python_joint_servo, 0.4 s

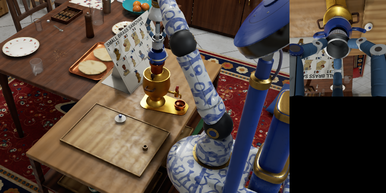R joints 2 30 -58 59 26 103 -105, 454 -266 389, 0 0 -100, 58 82 0, 43, tips 0 -30 146, 25 15 146, -25 14 146. Torso joints 490. Base. Camera -138 959 1209, 36 -67 -65, -88 -48 0
arm.servo_j([0.042, 0.527, -1.004, 1.028, 0.446, 1.790, -1.832])
arm.gripper.move(0.043)
arm.move_thumb(0.000, -0.030, 0.146)
arm.move_index(0.025, 0.015, 0.146)
arm.move_middle(-0.025, 0.014, 0.146)
torso.move(0.490)
base.move(0.000, 0.000, 0.000)

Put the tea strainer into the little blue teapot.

arm.servo_j([0.016, 0.518, -1.009, 1.065, 0.427, 1.758, -1.829])
arm.gripper.move(0.028)
arm.move_thumb(0.000, -0.021, 0.143)
arm.move_index(0.013, 0.007, 0.141)
arm.move_middle(-0.012, 0.007, 0.141)
